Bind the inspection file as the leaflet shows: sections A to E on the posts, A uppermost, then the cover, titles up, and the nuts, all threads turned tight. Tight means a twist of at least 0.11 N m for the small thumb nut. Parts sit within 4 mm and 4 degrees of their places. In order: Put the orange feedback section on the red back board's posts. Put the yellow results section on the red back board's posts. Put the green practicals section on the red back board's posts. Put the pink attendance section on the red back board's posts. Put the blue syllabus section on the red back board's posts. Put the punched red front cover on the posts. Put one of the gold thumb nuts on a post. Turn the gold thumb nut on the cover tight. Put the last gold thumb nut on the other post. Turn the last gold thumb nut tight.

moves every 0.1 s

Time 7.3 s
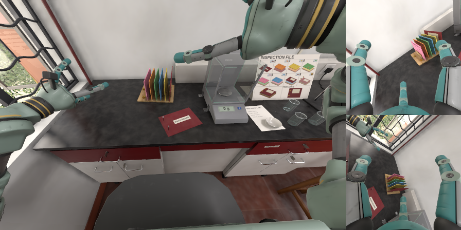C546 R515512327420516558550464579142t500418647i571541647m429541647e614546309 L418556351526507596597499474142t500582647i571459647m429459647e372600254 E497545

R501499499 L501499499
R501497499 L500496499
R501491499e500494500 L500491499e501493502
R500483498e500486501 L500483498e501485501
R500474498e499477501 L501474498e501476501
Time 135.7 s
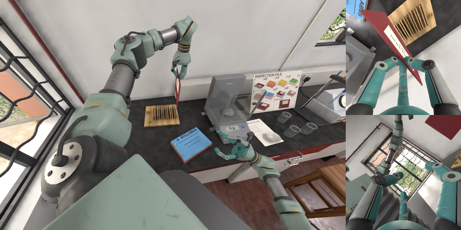C546 R557608324417453530456588515069t500492647i550531646m449530647e593618239 L510580415489599512401489498000t500510646i505496646m494496645e464533360 E543545

L521486494501530508500
L524496492502535509500
L524500490503537509500
L523501487504537509500
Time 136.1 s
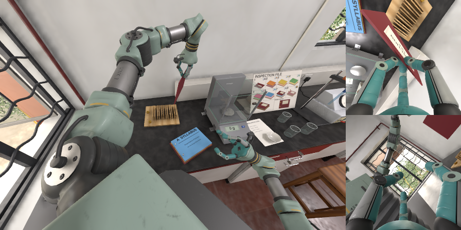C546 R556608324417453530456588515069t500492647i550531646m449530647e592618239 L517579413485597519409480535000t500510646i505496646m494496645e469530359 E543545

L520502485505538509500
L519501482505538508500
L516502480506538507500
L514502479507537506500
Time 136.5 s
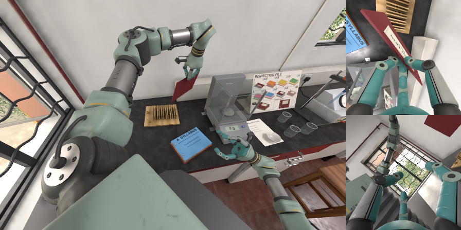C546 R556608324417453530456588515069t500492647i550531646m449530647e592618239 L524580408487594531434469568000t500510646i505496646m494496645e468529359 E543545

L511502477508537506500
L509501475508537505500
L506501473509538504500
L504502472509538503500
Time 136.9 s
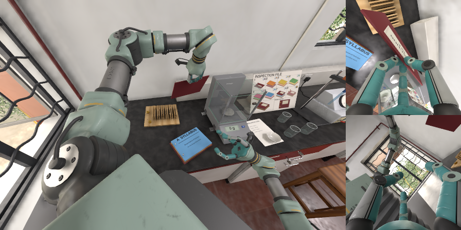C546 R556608324417453530456588515069t500492647i550531646m449530647e592618239 L527581401498590543469458586000t500510646i505496646m494496645e460529359 E543545

L502502471509538502500
L499502470509537501500
L497502469509537500500
L495502468510537499500
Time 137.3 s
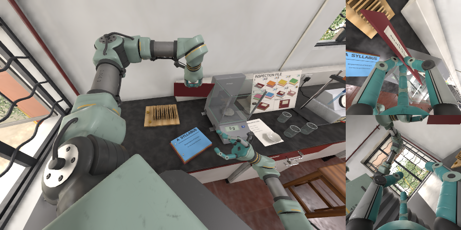C546 R556608324417453530456589515069t500492647i550531646m449530647e593618239 L527583392517585549507449586000t500510646i505496646m494496645e449532359 E543545

L493502468510538498500
L491502467509538497500
L489502466508538496500e451517487
L488502466508538495500e450519484
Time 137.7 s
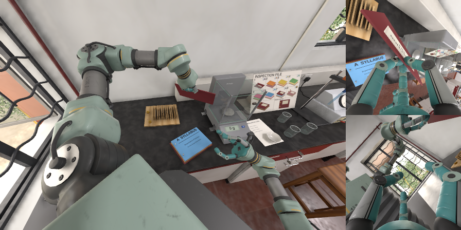C546 R557608324417453530456589515069t500492647i550531646m449530647e593618239 L525584382540579545540440569000t500510646i505496646m494496645e433538356 E543545

L487501465508538494500
L486502463507538493500
L485501462506537492500
L485501461505537492500
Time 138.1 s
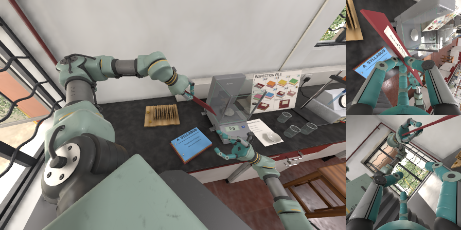C546 R557608324417453530456589515069t500492647i550531646m449530647e593618239 L522585370563572529559432542000t500510646i505496646m494496645e417545349 E543545

L485501459505538491500
L485502456504538491500
L485501453503538490500
L485500449501538490500
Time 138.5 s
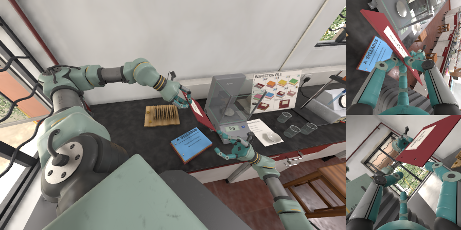C546 R557608324417453530456589515069t500492647i550531646m449530647e593618239 L517586355576565502564424512000t500510646i505496646m494496645e405551340 E543545

L485499446500538490500
L486499442499537490500
L488499445498533491500
L490499453498527493500
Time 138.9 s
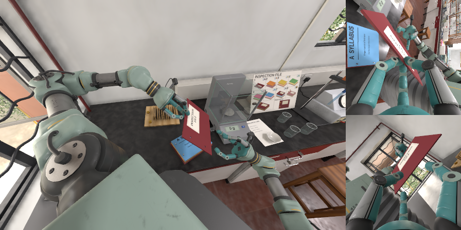C546 R557608324417453530456589515069t500492647i550531646m449530647e593618240 L513586337577556471556418488000t500510646i505496646m494496645e400553336 E543545

L493499467498519495500
L496499481
hold
L500498496
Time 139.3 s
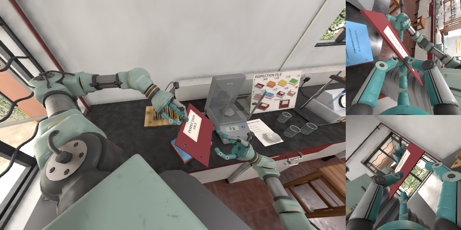C546 R557608324417453530456588515069t500492647i550531646m449530647e593618240 L512586330575554461551416482000t500510646i505496646m494496645e399554335 E543545

hold
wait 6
R494496499
R487493501500499500500
R478488503
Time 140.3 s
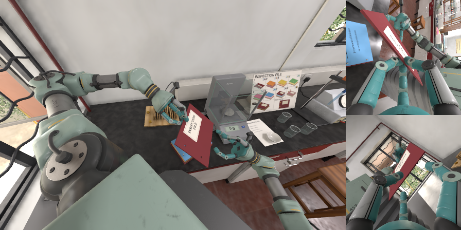C546 R555608325417453530456589515069t500492647i550531646m449530647e592618239 L512586330575554461551416482000t500510646i505496646m494496645e399554335 E543545

R472484505501499500500
R470482507501499500500
R471483507
R477486506
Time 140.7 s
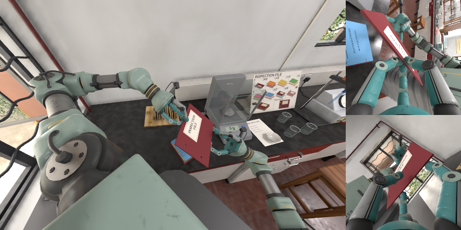C546 R546603327416453528456588515069t500492647i550531646m449530647e589620241 L512585330575554461551416482000t500510646i505496646m494496645e399554335 E543545

R483489504
R490493501
hold
hold
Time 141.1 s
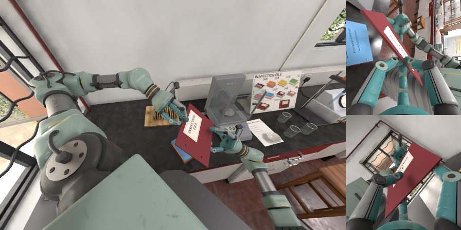C546 R542601328416453528456588515069t500492647i550531646m449530647e588620241 L512586330575554461551416482000t500510646i505496646m494496645e400554335 E543545

hold
hold
Rt500519486i487489500m515491500
Rt500524483i487490500
Rt500523482i488491500m514491500
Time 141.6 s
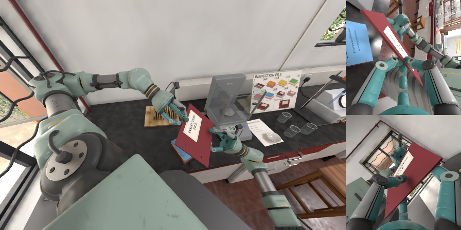C546 R542601328416453528456588515053t500507637i542525647m458525647e588620241 L512586330575554461551416482000t500510646i505496646m494496645e400554335 E543545

Rt500519479i489493500m511493500
Rt500518478i490492500m511491499
Rt500517477
Ri492490500m509489499
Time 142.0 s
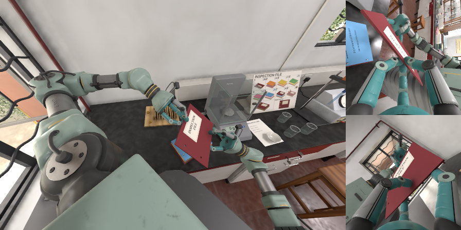C546 R542601328416453528455588515055t500513631i539527647m462527647e588620242 L512586330575554461551416482000t500510646i504496646m494496645e400554335 E543545

Rt500516482i493489499m508489499
Rt500516483m507489499
Ri494489499
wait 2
L500498498t500488493i486509490m515509490
Lt500501500i499500500m501500500
Lt500502500i501499500m499499500
Lt500503500i502499500m498499500
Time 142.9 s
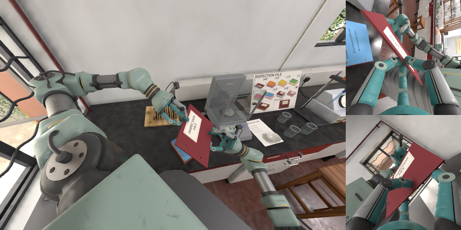C546 R542601328416453528455588515057t500515631i539528647m462528647e587620242 L512586330575554461551416482004t500512647i506493647m493494646e399554335 E543545

Lt500503500i503499499m497499499
Lt500507500i509497500m493497500
Li512496500m490497500
Lt500505500i513497500m489497501
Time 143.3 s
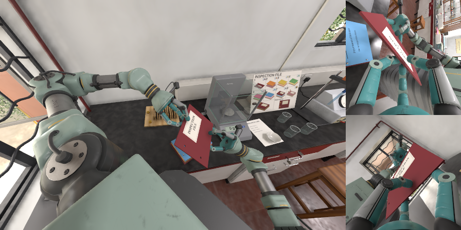C546 R542601328416453528455588515057t500514631i539528647m462528647e588620242 L512586330575554461551416482019t500518646i514490646m486490646e399554335 E543545

Li510498500m490498501
Li507499500
Li504500500
Li502501500m498501500
L499498498i500502500
